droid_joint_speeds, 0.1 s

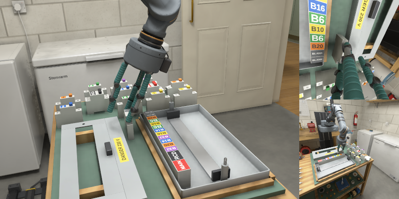R joints -15 18 59 80 -21 78 10, 531 30 86, -42 4 -91, -53 -82 21, 52. Torso joints 872. Base. Camera 438 -686 428, 21 89 -40, 97 -25 -5

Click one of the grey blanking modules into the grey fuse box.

[0.06, -0.13, -0.28, -0.03, -0.19, 0.38, -0.21, 0.67, 0.001, 0.000, 0.000, 0.00]
